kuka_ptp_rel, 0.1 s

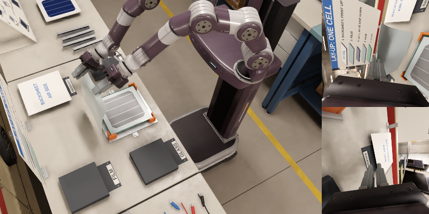R joints 8 44 55 51 -15 -26 100, 676 -249 63, 83 0 -55, 55 0 83, 12. L joints -26 30 37 73 51 -30 56, 654 -5 218, 88 0 -47, -47 0 -88, 2. Torso joints 820. Base. Camera 821 719 1189, -30 -47 -83, -88 48 5

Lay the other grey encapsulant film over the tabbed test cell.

R: PTP_REL {A1 -0.07, A2 3.03, A3 -1.69, A4 -2.28, A5 0.19, A6 0.42, A7 0.09}
L: PTP_REL {A1 -0.02, A2 -0.09, A3 0.05, A4 0.07, A5 -0.03, A6 -0.05, A7 0.05}
L: GRIP(0.0)
